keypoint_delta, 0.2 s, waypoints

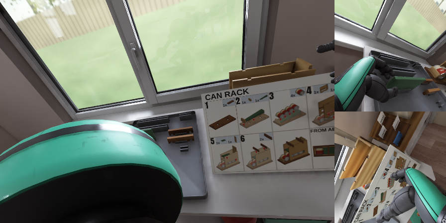R 339 180 328, -71 47 52, 63 75 19, 96, tips 15 -12 123, 21 106 124, 4 106 125, -13 107 122, -28 104 102. L -345 450 548, 93 37 -8, -8 -1 -100, 27, tips 15 -25 124, 24 -67 125, 6 -67 125, -10 -40 66, -21 -39 60. Base. Head 63 27. Camera 521, -14 54 83, 97 25 0

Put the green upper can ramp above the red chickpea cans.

R500500500t500500500 L510510499501501507500501494t500497500i500505500m500504500r501500500l500500500 B500500500
